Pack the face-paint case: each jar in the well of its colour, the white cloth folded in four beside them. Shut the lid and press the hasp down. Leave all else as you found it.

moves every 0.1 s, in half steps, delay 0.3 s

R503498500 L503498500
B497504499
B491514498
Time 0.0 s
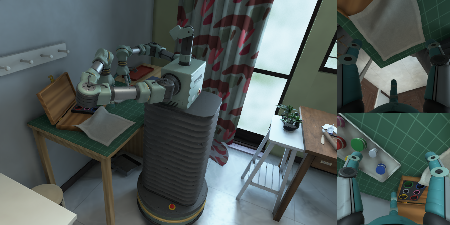C531 R438670616500600500459500409142t500418647i571541647m429541647e488616666 L431652529500600500542500591142t500582647i571459647m429459647e431611461

L504496498 B482528495
B475540493
B469547492
B468550492
R501498501 B469547492
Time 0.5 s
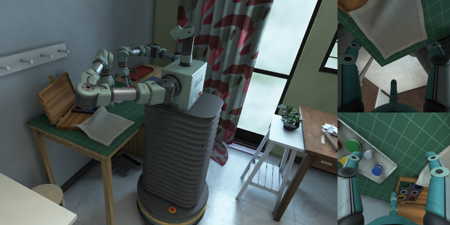C531 R440671611500600499458499409142t500418647i571541647m429541647e489616660 L432652523500600499543501591142t500582647i571459647m429459647e432611456

B475540493
B482528496
B491514498
hold
hold
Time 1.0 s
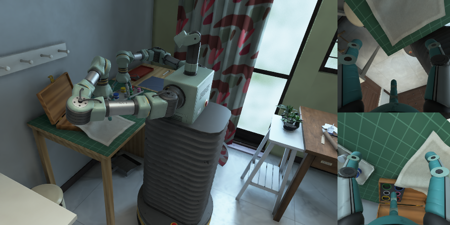C531 R445670583500600501455501410142t500418647i571541647m429541647e496616634 L436652496500600501545499589142t500582647i571459647m429459647e433611432

hold
hold
hold
hold
hold
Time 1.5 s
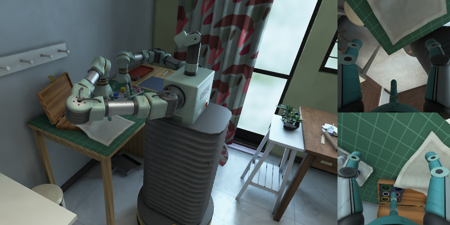C531 R445671584500600500455500411142t500418647i571541647m429541647e498616631 L436652497500600500545500589142t500582647i571459647m429459647e433611429

hold
R504500498500494500500t500502500i498499500m502499500 L503502503500494500500t500497500i498501500m502501500
R508502491500488500500t500511500i491495500m509495500 L504506501500486500500t500489500i490506500m510506500
R511502483500480500500t500512500i490494500m510494500 L504510498500480500500t500488500i490506500m510506500
R512504478500474500500t500511500i491495500m509495500 L504514501500474500500t500490500i490506500m510506500
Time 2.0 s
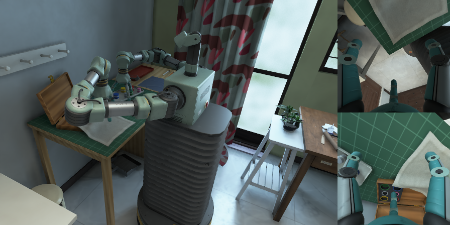C531 R445670582500600500455500411142t500418647i571541647m429541647e497616630 L436652495500600500545500589142t500582647i571459647m429459647e433611428

R513506477500470500500t500507499i491495499m509495499 L503518503500470500500t500493500i491505500m509505500
R515506475500466500500t500506500i491495500m509495500 L504520504500468500500t500494500i490506500m510506500
R514508473500464500500t500505500i491495500m509495500 L504520504500466500500t500495500i490505500m510505500
R514508473499464501500t500506500i490494500m510494500 L506520503500464500500t500494500i490505500m510505500
R516508471499464501500t500507500i490494500m510494500 L506520503499462501500t500493500i490506500m510506500
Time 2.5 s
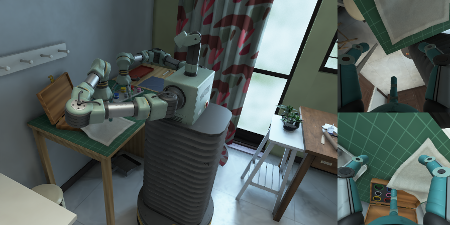C531 R447671579500600500469500405116t500433647i557533647m443533647e496616629 L436655495500600500531500595117t500567647i557467647m443467647e433613428

R516508471500464500500t500508500i490494500m510494500 L506522503499462501500t500492500i490506500m510506500
R516508471500462500500t500508500i490494500m510494500 L504522504499464501500t500492500i490506500m510506500
R516508471500462500500t500508500i490494500m510494500 L504522504500464500500t500492500i490506500m510506500
R514508473500462500500t500508500i490494500m510494500 L503522503500464500500t500492500i490506500m510506500
R514508473500464500500t500508500i489494500m511494500 L506522503500462500500t500492500i489506500m511506500
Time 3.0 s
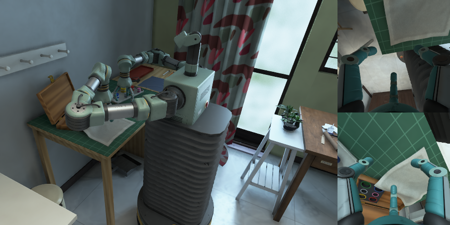C531 R449673574500600500492500400088t500443647i543525647m457525647e495616628 L436659496500600500507500600087t500557647i542475647m458475647e433617428

R514508473500464500500t500511500i489494500m511494500 L506522503500462500500t500489500i490506500m510506500
R516508471500464500500t500512500i495497500m505497500 L506522503500462500500t500488500i495503500m505503500
R516508471499464499500t500512500i495497500m505497500 L503522503500464500500t500488500i496502500m504502500
R516508471499462499500t500512500 L504522504500464500500t500488500
R516508471500462500500t500506499i490494497m510494497 L504522504500464500500t500494498i490506496m510506496
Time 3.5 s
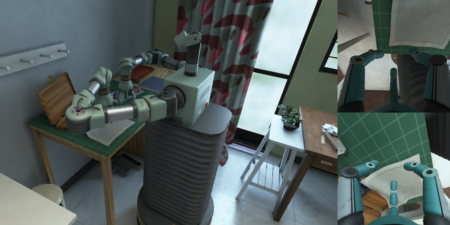C531 R451675568500600500517500401056t500457647i528516647m472516647e493616625 L437664496500600500483500598056t500544647i528484647m472484647e432621428

R516508474499462501500t500503500i499500500m501500500 L504522504500464500500t500497500i499501500m501501500
R517506472499464501500t500502500 L506522503500464500500t500498500
R516506471500464500500i504502501m496502501 L506522503500464500500
R516508471500464500500t500502500 L506522503499462501500t500498500
R514508473500462500500 L504522501499462501500
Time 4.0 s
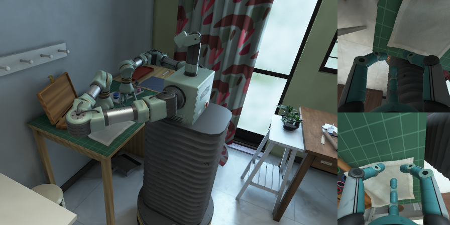C531 R454677562500600500541500409039t500469646i522513646m478513646e491616623 L437669497501600500459500591039t500531646i522487646m478487646e432625429

R514508473500462500500 L503524503500462500500
R516508471500462500500 L503524503500464500500
R516510471500464500500 L504526504500464500500
R516512471500464500500 L506528503500464500500
R514514473500464500500 L506530503500462500500
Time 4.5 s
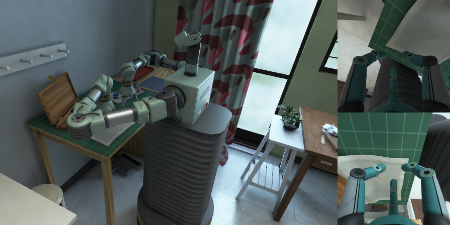C531 R456679557500600500560500420042t500471647i525514647m475514647e488616620 L437673497500600500440500580042t500529647i525486647m475486647e432630429

R516518474500464500500 L504534501500462500500
R514526473499464501500 L503540503499464501500
R514534473497464500500 L503548503499466501500
R515542475499468499500 L504552504499468501500
R512546481500472500500 L506554503500472500500e511548500
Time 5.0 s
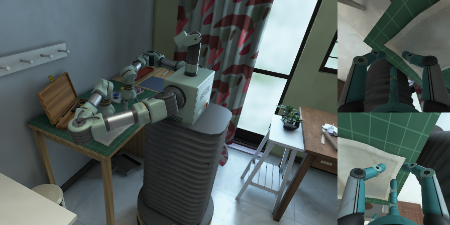C531 R459682551500600501579500439042t500471647i525514647m475514647e486616616 L438680497501600500420501561042t500529647i525486647m475486647e433635429

R511548485500480500500 L504552501500480500500
R507546490 L504548501500488500500
R505532494500494500500 L501534501
R503518500
L501504501501498501500
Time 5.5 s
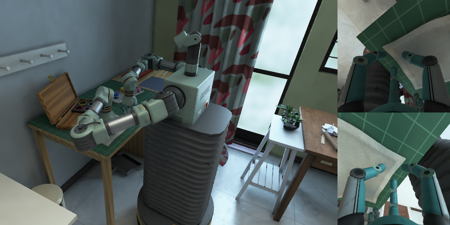C531 R461691547501600500590499456042t500471647i525514647m475514647e484621613 L438691498501600500410501545042t500529647i525486647m475486647e435642429

hold
hold
hold
hold
hold
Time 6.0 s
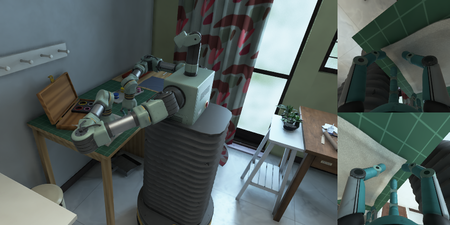C531 R461694547501600500590499457042t500471647i525514647m475514647e483624612 L438694498500600500410500543042t500529647i525486647m475486647e436645429

R504496501 L504496501
L506494500
R506494500
L504496501
R503496500
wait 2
R501516501499500501500 L502514504
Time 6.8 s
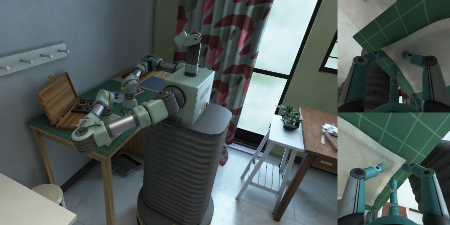C531 R461694546501600500590499457042t500471647i525514647m475514647e483623612 L438694498500600500410500543042t500529647i525486647m475486647e436645428

R501532501 L500532508499500501500
R500544500 L500544511
R498542496 L502542513
R495530487 L508528518
R492516479 L514514524
R492506479 L512504522
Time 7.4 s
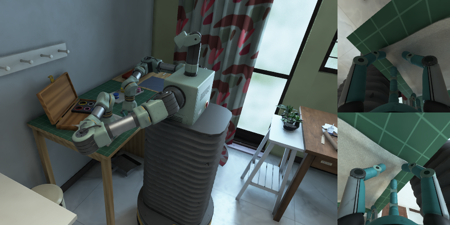C531 R461699546500600500590500457042t500471647i525514647m475514647e483626612 L438699499500600500410500543042t500529647i525486647m475486647e436648429

R495504485499498501500 Lm497500500
Ri494501499m497501501 Li493499499
R498504493i492501499 Li490499498m496499500
Ri490501499m496501501 Li488499498m496499501
Rt500502500i493500499m501498500 Lt500499500i491498498m498500501
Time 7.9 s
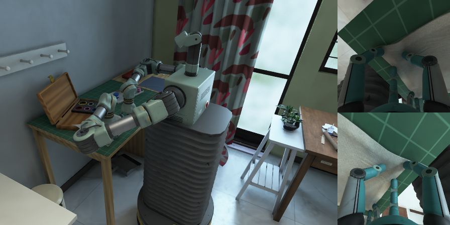C531 R460701544501600500590500457044t500471646i531514647m478514646e482628609 L439701502499600499409500542045t500529646i533486648m477486646e435650433

Rt500506498i489498497m505496498 Lt500496499i491502498m505503499
Rt500509497i486495495m510493496 Lt500492497i488505496m510506496
Rt500507497i488496496m508494497 L506504503t500491497i488507496m511508496
Rt500503499i495498499m503497499 Lt500493498i492505497m507505497
Rt500509497i490494497m509494496 Lt500488496i487508494m513508494
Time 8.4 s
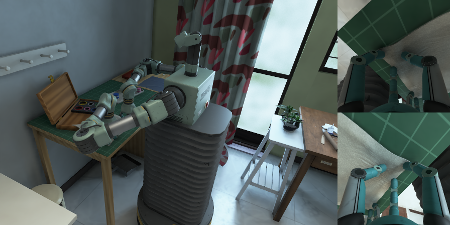C531 R459701544500600500591500458038t500474646i527514646m480513645e482628609 L439701502499600499409500542040t500527646i526485646m477486646e435650433

Rt500518493i480488490m519489489 Lt500479490i478512487m521512487
Rt500523489i475485484m524486483 Lt500477489i476513485m523513485
Rt500520490i478487485m520489486 Lt500483492i481510489m518510488
Rm519490487 Li482510489m518510488
Rt500517491i480489487 Lt500484492i481510488m519511487
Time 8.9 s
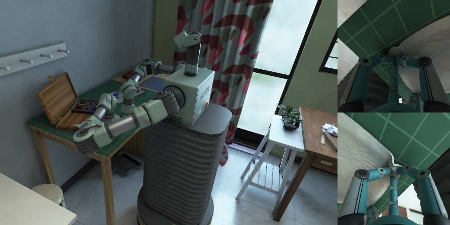C531 R459702543500600499591500458007t500486642i511506641m493503639e482629609 L439702502500600500409500542004t500512640i510495639m493496639e435651433

Rt500517491m520489487 Lt500483490i480511486m520511485
Rt500518490i479488485m520489486 Lt500482489i479511485m521512484
Rm521488485 Lt500481489
Rt500519489i478488484 Li479512484
hold
Ri478487484m522488484 Li478512484m522513483
Rt500520488
Ri477487483
Lt500481488
Rm522487483 Li478512483
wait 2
R501476501t500519489i479488485m520489485 L501476501t500482489i480511485m520512484
R501450501501502501500t500516492i483490489m517491489 L500450500500502500500t500485492i483509489m517510488
R497420500501504501500t500513493i485492490m515492491 L493418502500504500500t500488493i486507491m515508490
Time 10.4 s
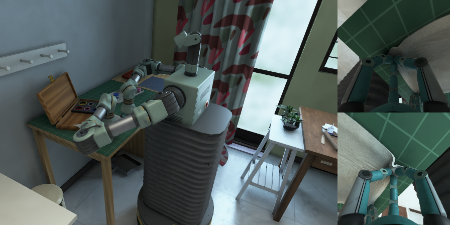C531 R459701543500600499591500458005t500487643i510506642m493504641e482629609 L439701502500600500409500543002t500510643i509496642m494496641e435651433

R496398496500508503500t500512494i487492492m513493492 L485398502499508501500t500489495i487506493m513508492
R490382493500512503500t500511494i487493492m512493493 L469382504500512503500t500490495i488506493m512507493
R484372491500518503500t500511495i488493493m511494494 L458372505500518503500i489505494m511507493
R478368491500520503500t500510495i489494494 L448366506500520503500t500491495m511507493
R475366488500522503500m510494494 L445364506499522504500t500491496i490505495m511506494
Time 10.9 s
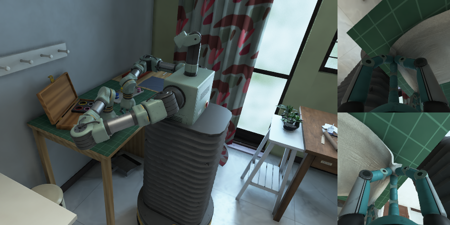C531 R458690543499600500589501455006t500487644i511506643m493504642e482622609 L438690502500600500411500545003t500510644i509496642m494496642e433645434

R474366487499524504500t500510495m510494495 L440366510499526504500
R471368484499528504500i489494494 L435368511499530504500
R467374480499534507500 L427374514499534507500
R464380475499540507500 L419378517499538507500t500491495
R459388471498546509500 L407386521498544509500
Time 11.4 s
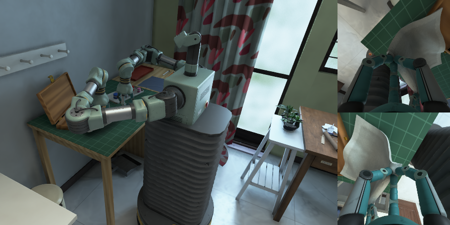C531 R453665541497600500582503443006t500487645i512506644m494504642e482606606 L427665504497600500418498557002t500510644i509496643m493496643e429627436

R455394466496548510500 L402394524496548510500
R452402464496550510500 L399400527496552510500
R450408462496552510500 L402406529495552512500t500492496e499424557
R447418460495552512500 L404416531495554512500e500436559
R446430458493552510500 L408430532495554512500
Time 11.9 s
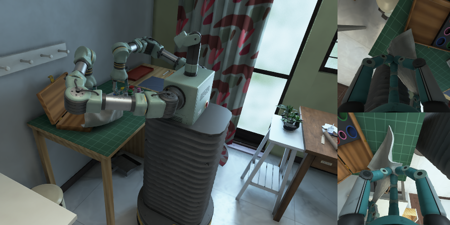C531 R446645536492600500566505425006t500487645i512505644m494504643e482591599 L412645507493600500434496575002t500509644i509496643m493497643e428608442

R446448458493552510500 L414448535495554512500
R444464457493554510500 L418464536493554513500i489505494m511505494
R444480457492554512500 L424478536492552512500
R443494458492552512500 L428492537492552512500
R446516464491548510500 L437514539492548512500t500493497m512506493
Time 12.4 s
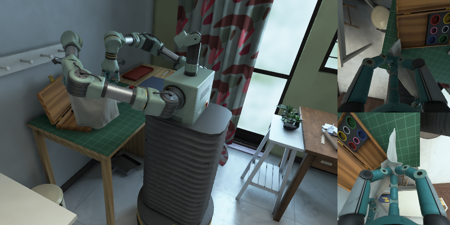C531 R434629528486599501533505406006t500487645i513504644m495504643e482583586 L391629514487599500467495594000t500506643i508496643m494498643e428594452

R451538474492542509500 L448538542493542510500
R467562494495530506500e475560488 L465562541495530506500t500503503i504498504m498499503
R482576516 L483576542t500500503i502498504m500500503
R497580538 L496582548t500499502i501499503
R504578555 L504580558t500496500i498501501m504502500
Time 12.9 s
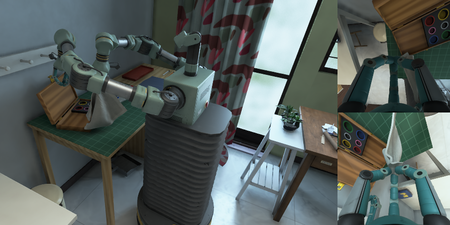C531 R423631521480598501500501400006t500487645i513504644m495504643e479585574 L377631521480598501499499600000t500507644i507496643m494497644e427592464

R508574562 L507572563i496502500
R508552551t500510495 L506552549i496502500m504502499
R507530531 L505528529t500498500m502501499
Lt500495498i495503497m507504497
Lt500494497m507504496
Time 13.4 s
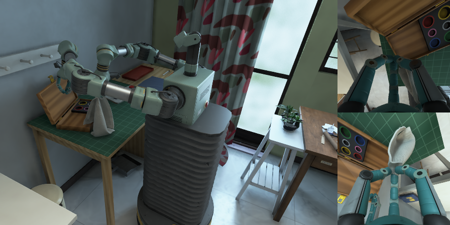C531 R421647529479598502495501400006t500487645i513504644m495504643e476596582 L376647531480598501504500600000t500507647i508495647m493496648e425601471

Lt500494497i495503497
Li495503497m507504496
hold
hold
hold
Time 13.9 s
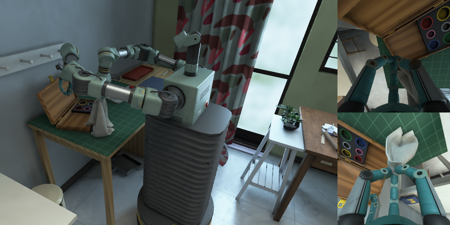C531 R422649531479598502496501400006t500487645i513504644m495505643e476599586 L376649533479598501504500600000t500507647i507496647m494496648e424604473

Lt500495497
hold
Lm506503496
hold
Lt500496498m506503497
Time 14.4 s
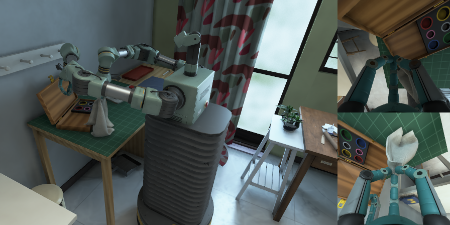C531 R422649531479598502496501400006t500487645i513504644m495505643e476599586 L376649534479598501504500600000t500507647i507496647m494496648e424604473

R504492501500498500500 L504496498i496503497m505503497
R506474503500488503500 L504498490500498500500t500504499i502499499m499499499
R509452505502476504500 L503498479501494499500t500516500i512493500m487492500
R510428507502464507500 L504500466501490499500t500521500i517490500m481489500
R513414509503456508500 L507500454503486497500t500519500i516491500m482490500
R513410509503450508500 L509500446503484497500i510494500m489494500
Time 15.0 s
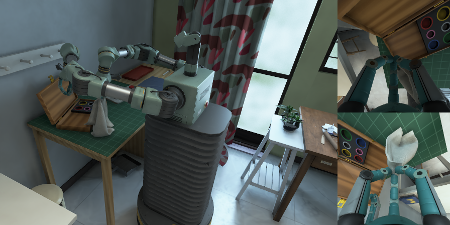C531 R422649531479598501497501400006t500487645i513504644m495505643e476598586 L376649533479598501504500600000t500507647i507496647m494496647e424604473

R513416509506448508500 L512502443504482496500
R509432508507448507500 L517502440504480496500t500501500
R506446508510448507500 L520504440504478496500t500499500
R503460508510448507500 L526504442504478496500t500499500m500501500
R502468510512448505500 L532504445504476496500
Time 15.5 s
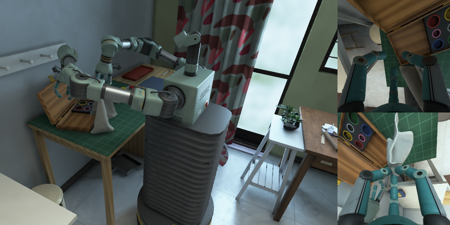C531 R423634532475597497525503403006t500487645i513504644m495504643e480589589 L377650525481598501496498600042t500530646i524486646m475485647e424604465

R503474511512448505500 L536504449504476496500
R502476513513448507500 L540506450503474494500
R502478510513446507500 L542506452503474494500
R502480510513446507500 L543506453503474494500
R500482508514448505500t500511495 L545506454503474494500
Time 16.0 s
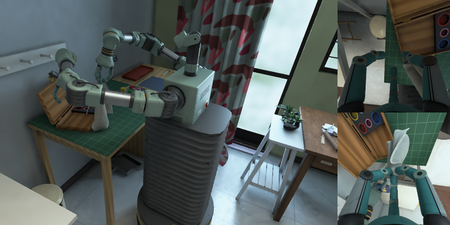C531 R423626534473596494556511418006t500487645i512505644m494504643e483583591 L381651514484599501481495598042t500529646i525485646m475486647e425606453

R500484511514448505500 L543506456504474496500
R500486511514448505500 L545506460504474496500
R502486513514448505500 L544506464504474496500
R502488513514448505500i488494494m511494494 L547508470503474494500
R505492515514450505500 L546510474501474496500
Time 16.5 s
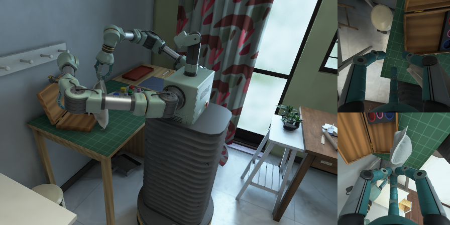C531 R423623535471596493580520444006t500487645i511506644m493504643e485581592 L389653504487599501464494593042t500529646i525485646m475486647e428609442

R506500520513450504500 L547510478501474496500
R511512524514450502500t500511494 L546510485501474496500
R517534535511452500500m512494493 L548510490501474496500
R525558547511456497500 L549512497501474496500
R532578557510460495500 L550514502501474496500
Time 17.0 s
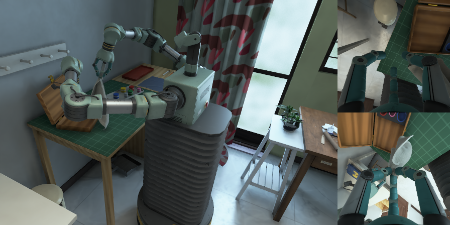C531 R423621538471595492593526473006t500487646i511506644m493504644e486579594 L396655499489599501450494586042t500529646i525485646m475486647e430611434

R538586562510466493500 L550514508501474496500e499524499
R542590566507472493500 L549514512501474496500e496526504
R544590568505480491500 L550516516503474497500
R547590570505488491500e519564574 L552516521501474496500
R550590573505494491500e521564571 L551516525503474497500
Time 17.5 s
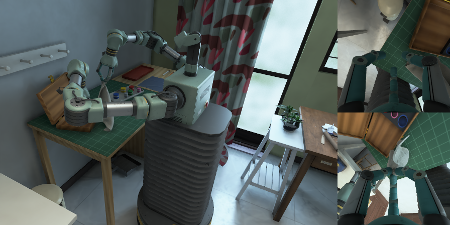C531 R427632546475596492597525506006t500488646i510506644m492503644e488584604 L406658497492600500434495575042t500529646i525485646m475486647e431614431

R551590574505498491500e526562570 L549516526501474496500
R553590576504498490500e530554565 L548516528500474497500
R551590574502500491500 L548516528500476497500
R551590574502500491500 L549516529500476497500
R551592574502500491500 L549518529500476497500
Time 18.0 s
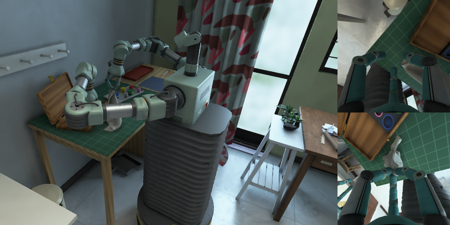C531 R436650560481598493597520516006t500488646i510506644m492503644e492595618 L415662501494600501422495562042t500529646i525485646m475486647e430619433

R551590574504500490500 L549516529503476497500
R553592576504500490500 L548516528503476497500
R553590576505500491500 L548516528501476499500
R551586574504500493500 L548516528500476497500
R551582574504500490500 L549516529500476497500
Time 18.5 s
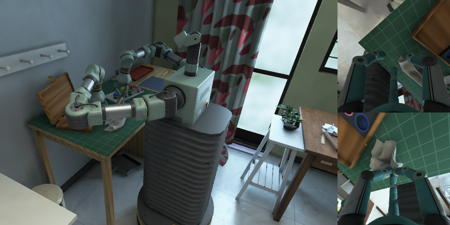C531 R445668574487599495598514516006t500488645i510506644m492503644e499605630 L424665506496600500412497548042t500529646i525485646m475486647e428623438

R550570576502500491500 L549518529500476497500
R550562576504500490500 L548516528500476497500
R548550574504500493500 L545516528500476497500
R547542570505500491500 L541514524500478497500e493514531
R544534565504500493500 L536512520500482497500
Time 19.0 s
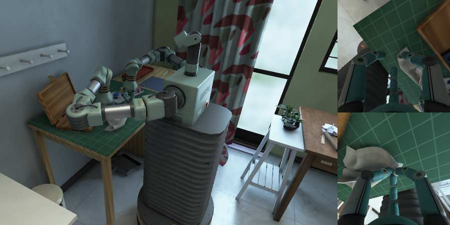C531 R455685588493600497598507516006t500488645i510506644m492503644e508614639 L433669511498600500406498533042t500529646i525485646m475486647e426628444

R538528556504500493500 L529510516500486497500
R527518539
L512502505
hold
R504498501
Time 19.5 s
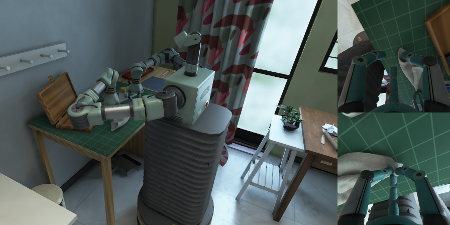C531 R463694602499600499599501516006t500488645i510506644m492503644e517618646 L440672516500600500402500520042t500529646i525485646m475486647e425631450

hold
hold
hold
L494502524500502500500
L485506549500506500500
L472512586501512501500
